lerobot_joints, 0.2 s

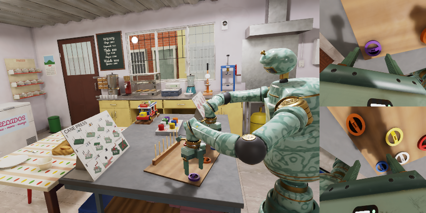R joints 93 5 -89 91 121 -110 57, 431 43 946, -1 0 -100, 90 -43 -1, 76. L joints 77 62 -74 107 115 -109 43, 468 323 917, 1 -1 -100, -58 -82 0, 76. Torso joints 304. Base. Camera 261 1137 1413, 40 -89 -21, -92 -39 -7
{"right_j1.pos": 93.5, "right_j2.pos": 5.3, "right_j3.pos": -89.4, "right_j4.pos": 91.4, "right_j5.pos": 121.4, "right_j6.pos": -110.2, "right_j7.pos": 57.2, "right_grip.pos": 69, "left_j1.pos": 77.5, "left_j2.pos": 61.6, "left_j3.pos": -73.8, "left_j4.pos": 106.6, "left_j5.pos": 115.0, "left_j6.pos": -108.9, "left_j7.pos": 43.2, "left_grip.pos": 69, "t1.pos": 304.2, "forward.pos": 0.0, "left.pos": 0.0, "turn_left.pos": 0.0}

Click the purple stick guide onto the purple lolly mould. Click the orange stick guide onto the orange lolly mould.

{"right_j1.pos": 91.5, "right_j2.pos": -3.3, "right_j3.pos": -89.1, "right_j4.pos": 80.7, "right_j5.pos": 118.7, "right_j6.pos": -109.1, "right_j7.pos": 55.0, "right_grip.pos": 69, "left_j1.pos": 77.6, "left_j2.pos": 61.6, "left_j3.pos": -73.8, "left_j4.pos": 106.8, "left_j5.pos": 114.9, "left_j6.pos": -109.0, "left_j7.pos": 43.4, "left_grip.pos": 69, "t1.pos": 304.1, "forward.pos": 0.0, "left.pos": 0.1, "turn_left.pos": 0.0}
